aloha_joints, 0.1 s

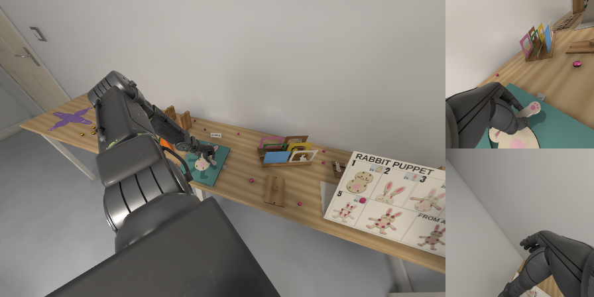R joints 53 72 -23 128 41 -61 129, 541 -279 547, 75 63 -21, 65 -76 5, 81, tips 13 -10 103, 18 89 104, 3 90 105, -11 90 102, -24 88 86. L joints 6 99 -67 97 69 12 43, 328 523 57, 6 -24 -97, -97 -23 0, 4, tips 13 -29 104, 13 -52 105, 6 -37 53, -8 -36 47, -18 -35 43. Torso joints 758. Base. Head 56 46. Camera 97 67 669, 39 58 -72, 83 -56 0
[0.103, 1.725, -1.171, 1.685, 1.210, 0.201, 0.753, 0.04, 0.013, -0.029, 0.104, 0.013, -0.052, 0.105, 0.006, -0.037, 0.053, -0.008, -0.036, 0.047, -0.018, -0.035, 0.043, 0.917, 1.258, -0.405, 2.240, 0.716, -1.073, 2.253, 1.00, 0.013, -0.010, 0.103, 0.018, 0.089, 0.104, 0.003, 0.090, 0.105, -0.011, 0.090, 0.102, -0.024, 0.088, 0.086, 0.758, 0.000, 0.000, 0.000, 0.978, 0.804]

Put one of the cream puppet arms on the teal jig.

[0.128, 1.668, -1.204, 1.644, 1.292, 0.200, 0.657, 0.00, 0.014, -0.044, 0.099, 0.016, -0.037, 0.100, 0.006, -0.038, 0.053, -0.008, -0.036, 0.046, -0.018, -0.034, 0.043, 0.917, 1.258, -0.405, 2.240, 0.716, -1.073, 2.253, 1.00, 0.013, -0.010, 0.103, 0.018, 0.089, 0.104, 0.003, 0.090, 0.105, -0.011, 0.090, 0.102, -0.024, 0.088, 0.086, 0.758, 0.000, 0.000, 0.000, 0.976, 0.804]
